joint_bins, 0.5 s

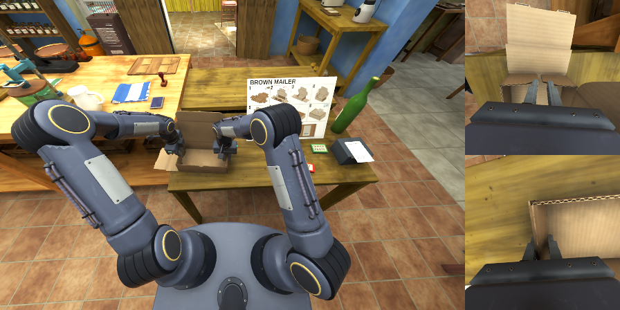R joints -36 64 -12 77 -11 51 39, 501 50 30, 0 -4 -100, 2 100 -4, 20. L joints 19 37 13 97 -40 43 -73, 510 290 62, 13 0 -99, 99 -2 13, 19. Torso joints 585. Base. Head 2 54. Camera 43 3 705, 58 2 -81, 4 -100 0

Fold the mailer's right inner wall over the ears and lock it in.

128 128 128 128 128 128 128 0 128 128 128 128 128 128 128 49 128 128 128 128 128 128
